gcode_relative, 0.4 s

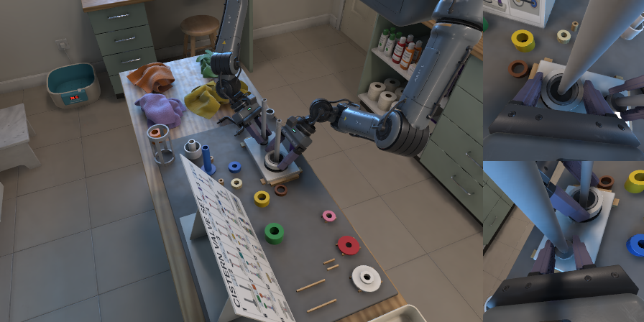R 369 -52 841, -37 63 -68, 87 50 -1, 35. L 371 57 841, 73 6 -68, 8 -100 0, 74. Base. Camera 741 789 1697, -22 -65 -73, -94 35 -2

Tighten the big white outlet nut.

T1 G91 G1 X-0.1 Y0.5 Z-0.1 A0.3 B-0.2 C-13.5 S26.1
T2 G91 G1 X1.8 Y-0.1 Z0.3 A0.1 B-0.1 C-13.4 S65.7
